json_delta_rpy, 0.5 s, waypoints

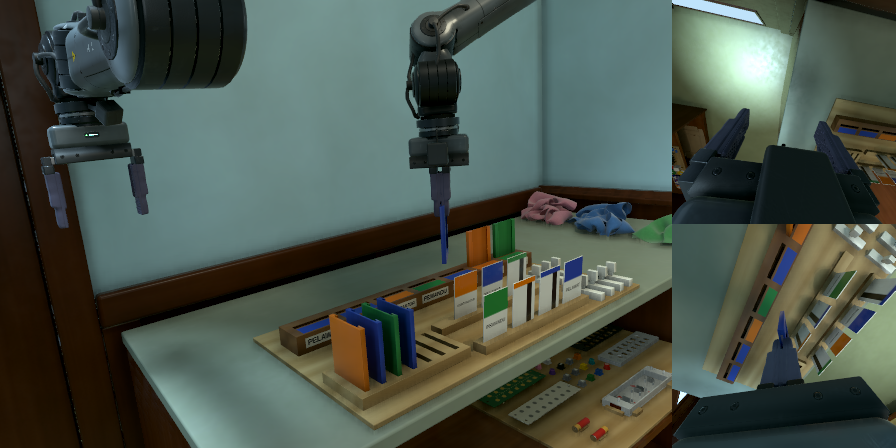R 351 -220 194, 0 0 -100, -77 -64 0, 1. L 526 277 259, 0 0 -100, 0 -100 0, 94. Base. Camera -225 380 349, 82 -54 -20, -56 -82 -9

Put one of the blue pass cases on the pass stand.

{"right": {"position": {"x": 72.1, "y": -90.9, "z": -33.2}, "rotation": {"roll": -0.3, "pitch": 0.0, "yaw": -36.6}, "grip": 0.00}, "left": {"position": {"x": 0.1, "y": 0.0, "z": 0.0}}, "base": {"forward": -0.2, "left": -0.3, "turn_left": 0.0}}
